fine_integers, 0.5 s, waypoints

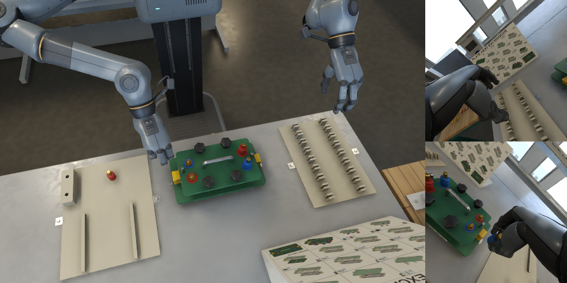R 560 -146 142, -1 -1 -100, 99 15 -1, 16, tips 17 29 123, 25 61 124, 6 62 124, -14 43 57. L 558 339 239, 18 0 -98, -98 0 -18, 67, tips 16 -5 124, 27 -88 125, 6 -88 125, -13 -40 67. Base. Camera 941 -112 803, -50 14 -86, 25 97 2
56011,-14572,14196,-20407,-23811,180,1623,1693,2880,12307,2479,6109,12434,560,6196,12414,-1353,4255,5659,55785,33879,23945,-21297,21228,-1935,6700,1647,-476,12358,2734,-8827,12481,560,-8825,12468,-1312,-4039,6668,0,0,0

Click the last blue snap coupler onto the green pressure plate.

57997,-8368,13064,-19750,-24408,148,66,1792,4231,11956,2378,5357,12184,560,5546,12164,-1331,4181,5728,55798,33899,23935,-21305,21242,-1943,6705,1660,-485,12361,2748,-8832,12477,560,-8845,12470,-1314,-4039,6677,0,0,-2
